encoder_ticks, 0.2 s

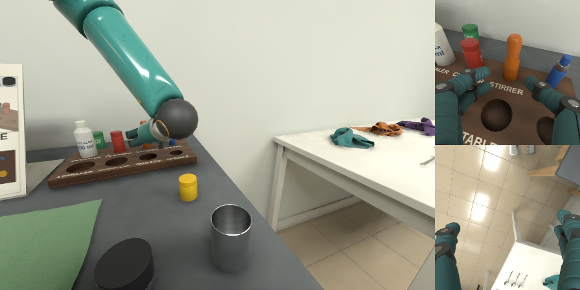R joints 105 66 -53 101 114 -115 -23, 394 -195 1211, 0 0 -100, 0 100 0, 126, tips 0 -75 146, 12 74 147, -12 74 147. L joints 95 76 -128 119 -135 103 70, 358 545 925, 11 92 -38, 99 -12 1, 46, tips 0 32 146, 12 -31 147, -12 -31 147. Torso joints 483. Base. Head 46 21. Camera 173 67 1079, 65 67 -35, 72 -70 0
3240,2794,1449,3193,3349,740,1784,126,0,-75,146,12,74,147,-12,74,147,3129,2910,590,3402,507,3215,2841,46,0,32,146,12,-31,147,-12,-31,147,483,0,0,2048,2569,2283

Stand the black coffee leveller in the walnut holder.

3245,2796,1452,3195,3352,738,1788,126,0,-75,146,12,74,147,-12,74,147,3145,2896,640,3406,635,3258,2879,51,0,35,146,12,-34,147,-12,-35,147,482,0,0,2048,2569,2283
